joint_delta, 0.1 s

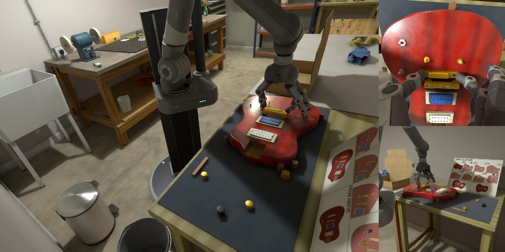R joints -43 13 5 116 -17 59 -8, 366 341 935, 1 1 -100, 74 67 1, 72, tips 0 -52 176, 30 106 170, 0 43 178, -30 107 170. Torso joints 674. Base. Camera 995 -121 1386, -81 13 -58, 24 96 -11

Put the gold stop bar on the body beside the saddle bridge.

R499504500496499501501485t500511499i500494503m500483497r500493504
